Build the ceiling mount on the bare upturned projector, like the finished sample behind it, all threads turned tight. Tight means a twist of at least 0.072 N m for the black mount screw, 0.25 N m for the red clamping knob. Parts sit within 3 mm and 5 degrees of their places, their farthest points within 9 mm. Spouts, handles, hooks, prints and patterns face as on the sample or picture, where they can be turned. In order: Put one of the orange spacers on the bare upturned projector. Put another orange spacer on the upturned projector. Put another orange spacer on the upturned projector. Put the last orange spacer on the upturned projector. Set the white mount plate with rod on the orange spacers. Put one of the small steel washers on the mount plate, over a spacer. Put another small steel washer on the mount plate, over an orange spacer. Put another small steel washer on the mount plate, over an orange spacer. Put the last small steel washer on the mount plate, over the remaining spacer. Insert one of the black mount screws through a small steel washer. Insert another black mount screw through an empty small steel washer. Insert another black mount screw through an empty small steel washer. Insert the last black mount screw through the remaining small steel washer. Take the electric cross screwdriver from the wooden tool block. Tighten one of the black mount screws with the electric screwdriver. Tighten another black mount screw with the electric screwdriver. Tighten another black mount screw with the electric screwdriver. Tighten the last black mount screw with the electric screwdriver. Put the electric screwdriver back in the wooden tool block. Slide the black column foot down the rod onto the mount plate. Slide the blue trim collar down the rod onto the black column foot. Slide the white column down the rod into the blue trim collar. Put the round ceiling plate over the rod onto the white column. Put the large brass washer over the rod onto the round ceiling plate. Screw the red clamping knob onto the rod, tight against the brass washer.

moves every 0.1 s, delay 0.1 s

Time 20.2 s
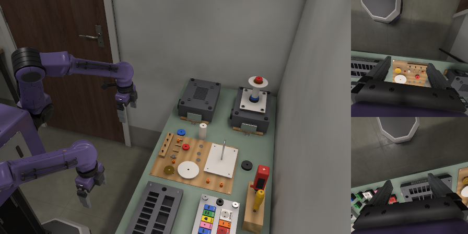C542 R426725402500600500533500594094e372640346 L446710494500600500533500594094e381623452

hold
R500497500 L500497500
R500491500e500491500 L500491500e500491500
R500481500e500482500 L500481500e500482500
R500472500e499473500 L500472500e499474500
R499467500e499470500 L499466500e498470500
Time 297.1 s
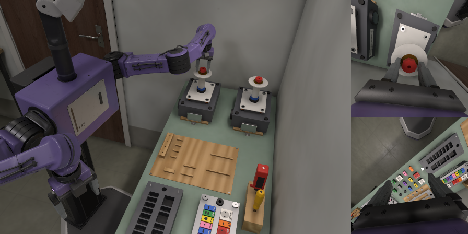C542 R431681366500600500570500571094e352652352 L534712587500600500400500506048e500652510

L500499500500451500500
L500499500
hold
L500500500
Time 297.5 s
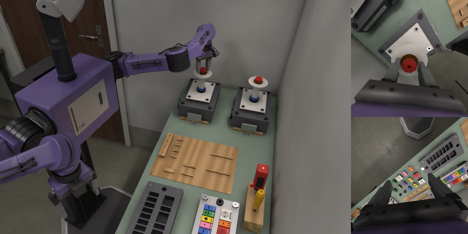C542 R431681366500600500570500571094e352652352 L534712587500600500410499456048e500650511

hold
hold
L500500500500500500460
L500500500500500500460
L500500500500500500460
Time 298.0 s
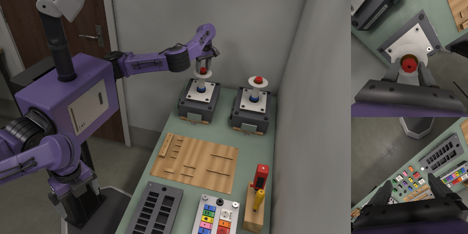C542 R431681366500600500570500571094e352652352 L534712587500600500411499455043e500650511

L500500500500500500490
L500500500500507500490
L499500500500526500490
L499500500500547500500e501506498
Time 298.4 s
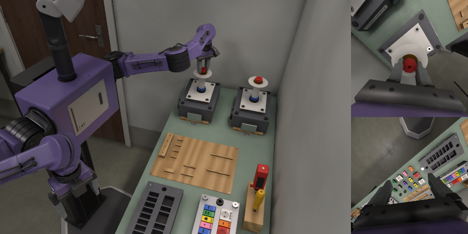C542 R431681366500600500570500571094e352652352 L534712587500600500410500457035e500650511

L499500500500562500500
L499500500500570500500e502512497
L499500500500573500500
L499500500500574500500e503514499
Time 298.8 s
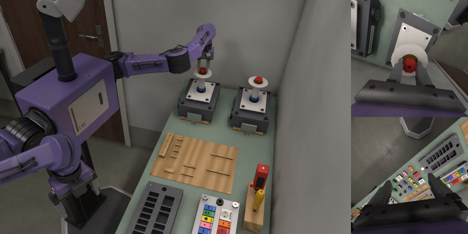C542 R431681366500600500570500571094e352652352 L534712587500600500402500517035e500651510

L499500500500575500500
L499500500500575500500e503515499
L499500500500575500500
L499500500500574500500e502515498
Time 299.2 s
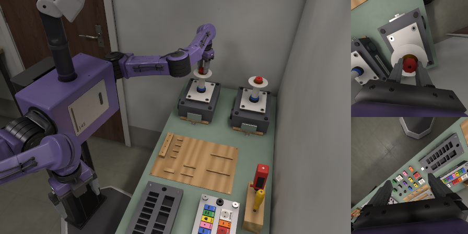C542 R431681366500600500570500571094e352652352 L534712587500600500442500582035e501655510

L498500500499574500500e502516499
L498500500499574500500
L498500500499575500500e502515501
L498500501499575500500e502515502
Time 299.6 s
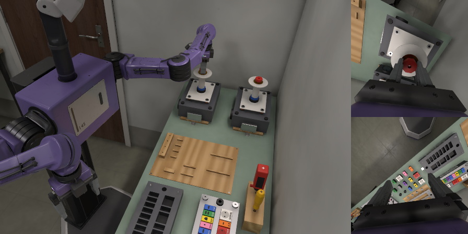C542 R431681366500600500570500571094e352652352 L534712587500600500516500599035e501660509

L498500501499575500500
L499500501499574500500e502518503
L499500501500574501500
L499500501500574501500e502520503
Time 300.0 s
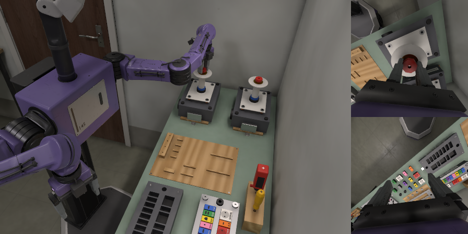C542 R431681366500600500570500571094e352652352 L534712587500600500581500559035e502664509

L499500501500575501500
L499500501500575500500e501521505
L499500501500575500500
L499500501500575500500e500522505
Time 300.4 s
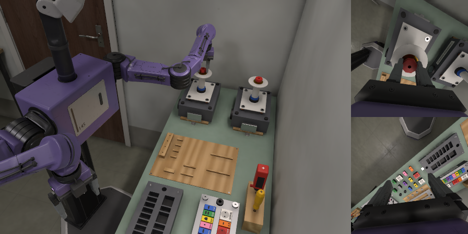C542 R431681366500600500570500571094e352652352 L534712587500600500599500485035e502670510

L499500501500574500500
L500500501500568500500e499524507
L500500501500549500500
hold
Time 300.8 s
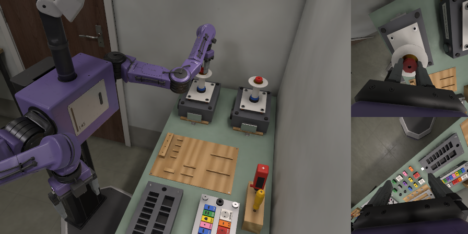C542 R431681366500600500570500571094e352652352 L534712587500600500562500421035e502676511

hold
hold
hold
L500500501
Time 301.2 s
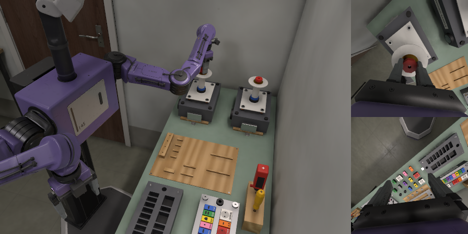C542 R431681366500600500570500571094e352652352 L534712587500600500548500412035e502679512

L500500501500500500513
hold
hold
hold
L500500500500493500500
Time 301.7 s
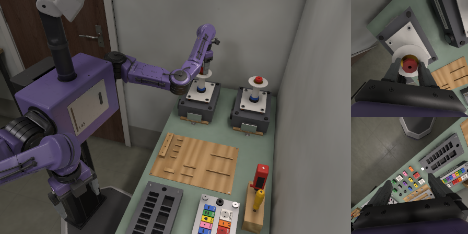C542 R431681366500600500570500571094e352652352 L534712587500600500548500412048e502679513

L500500500500474500500e500495497
L500500500500453500500
L499500500500437501500e501484496
L499499500500429501500
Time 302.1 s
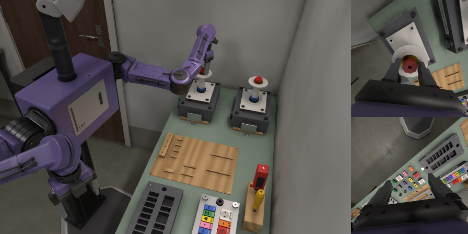C542 R431681366500600500570500571094e352652352 L534712587500600500564500423048e502678512

L500499500501427501500e500482495
L500499500501426500500
L500500500501426500500e500483496
L500500500501425500500
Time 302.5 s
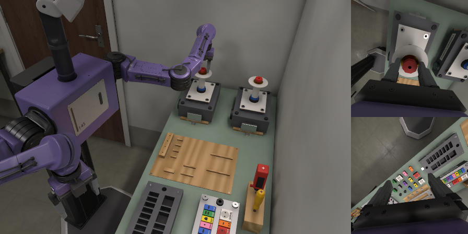C542 R431681366500600500570500571094e352652352 L534712587499600500599501487048e502672511

L500500500500425500500e499484497
L500500500500425500500
L500500500500425500500e499484499
L500500500500425500500
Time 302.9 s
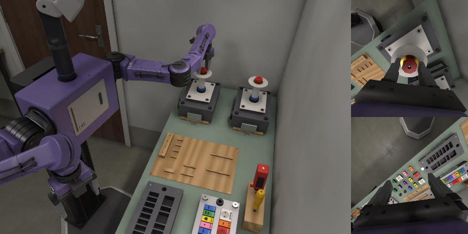C542 R431681366500600500570500571094e352652352 L534712587500600500579500561048e502666510

L499499500500425501500e498483499
L500499499500425500500
L500499499500426500500e498487499
L500500499500426500500
